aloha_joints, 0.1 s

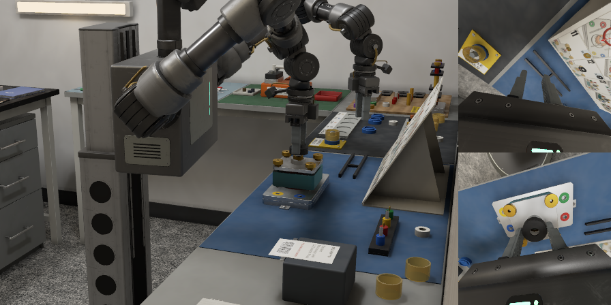R joints 134 0 -113 116 -50 30 -145, 392 -6 124, 0 0 -100, 12 99 0, 47. L joints 131 36 -130 96 -73 31 -9, 538 342 140, 0 0 -100, 46 -89 0, 32. Torso joints 576. Base. Camera 583 -1597 566, -22 94 -28, 97 23 0
[2.292, 0.621, -2.272, 1.683, -1.277, 0.537, -0.156, 0.29, 2.336, -0.008, -1.966, 2.017, -0.879, 0.531, -2.534, 0.42, 0.576, 0.000, 0.000, 0.000]

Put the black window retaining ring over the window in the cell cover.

[2.292, 0.620, -2.272, 1.683, -1.277, 0.537, -0.156, 0.29, 2.332, -0.008, -1.967, 2.021, -0.878, 0.524, -2.531, 0.37, 0.576, 0.000, 0.000, 0.000]
